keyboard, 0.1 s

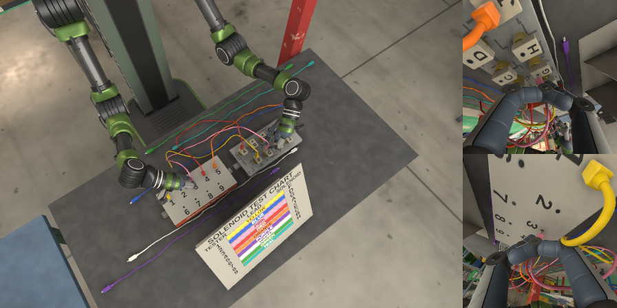R -145 1070 321, 42 88 24, -86 30 40, 0, tips 0 -13 146, 12 -21 98, -12 7 142. L 165 1061 470, -38 88 -28, 13 -25 -96, 0, tips 0 14 146, 12 22 98, -12 -6 142. Base. Camera 1979, 1 93 38, 100 -1 0

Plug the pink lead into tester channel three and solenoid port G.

R> f2 L> f2
